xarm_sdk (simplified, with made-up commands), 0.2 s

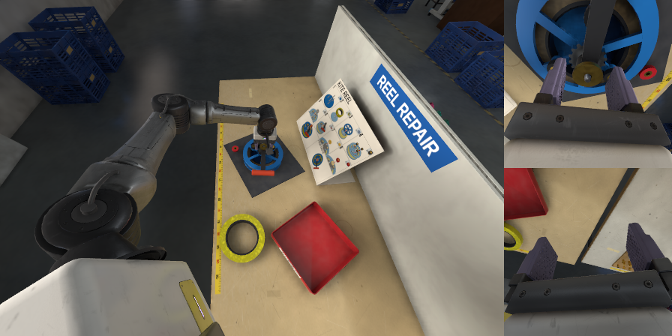R 400 -340 361, 0 0 -100, 0 -100 0, 94. L 537 401 108, 0 0 -100, -76 64 0, 54. Head 52 60. Camera 200 53 742, 30 39 -87, 79 -61 0
right.set_servo_cartesian([400.1, -340.0, 361.0, 180.0, 0.0, 0.0])
right.set_gripper_position(850)
left.set_servo_cartesian([537.3, 401.2, 108.0, 179.8, 0.0, -130.1])
left.set_gripper_position(490)
head.move(52.5, 60.4)

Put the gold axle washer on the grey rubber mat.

right.set_servo_cartesian([400.1, -340.1, 361.0, 180.0, 0.0, 0.1])
left.set_servo_cartesian([537.3, 401.1, 108.0, 179.8, 0.0, -130.6])
left.set_gripper_position(129)
head.move(52.3, 60.4)
